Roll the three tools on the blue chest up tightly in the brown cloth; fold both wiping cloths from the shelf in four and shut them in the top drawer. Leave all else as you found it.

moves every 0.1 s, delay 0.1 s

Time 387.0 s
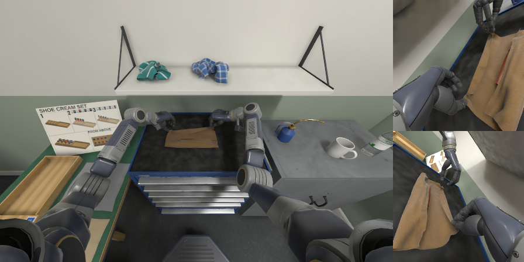C546 R523631387468593520414463535000t514546624i523548625m502549626r487546622l472549609e550611297 L463635388510598517443520420027t515475624i521432625m504433625r487432622l472429609e416610289 E500546

L502503501495486502500
L502503501495486502500
L502504501495487502500
L502505501495487502500
L502504502495486502500
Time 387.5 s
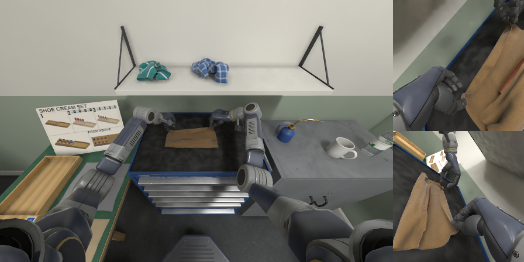C546 R523631387468593520414463535000t514546624i523548625m502549626r487546622l472549609e550611297 L463638389504600509465509407027t515475624i521432625m504433625r487432622l472429609e420609292 E500546

L502505502495487502500e507493510
L502507500497492501500e505495507
L501508499498496501500
L500509499498498501500
L500509499498498500500
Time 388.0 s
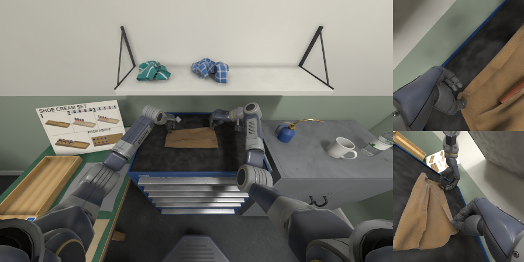C546 R523631386468593520414463535000t514546624i523548625m502549626r487546622l472549609e550612297 L464642389500600502481502402027t515475624i521432625m504433625r487432622l472429609e422607295 E500546

L500505499
hold
hold
L501500499t500495500i500504500m500504500r500505500l501505500
L501501501t500494500
L501500502t500494500i500504500m500504500r500506500l500505500
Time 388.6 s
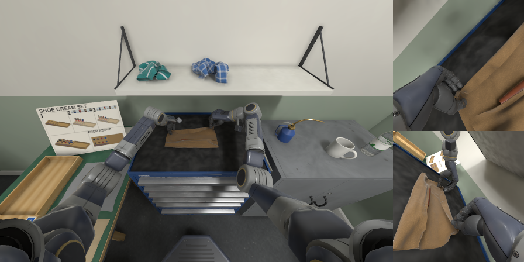C546 R523631386468593520414463535000t514546624i523548625m502549626r487546622l472549609e550612297 L464644389500600500483500402023t515472625i521434625m504434625r487434622l472432609e423607295 E500546

L501499502t500495500i500505500m500504500r500506500l500506500
L500499501t500495500m500504500r500506500
L500499501t500495500i500505500m500504500r500506500l500506500
L501499501t500495500i500505500m500505500r500506500l500506500
L501499501t500495500i500505500m500505500r500506500l500506500
